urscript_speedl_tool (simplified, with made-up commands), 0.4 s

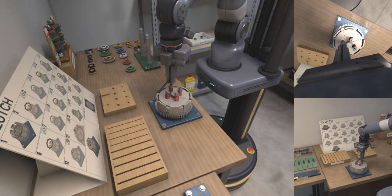R 58 338 514, 0 100 -1, 84 0 -55, 4. Base. Camera 1344, -5 63 78, 100 8 0

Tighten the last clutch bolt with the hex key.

speedl(in_tool([-0.001, -0.002, -0.032, 0.00, 0.00, -0.65]), a=5)
rq_move(254)
set_base([0.000, 0.000, 0.000])
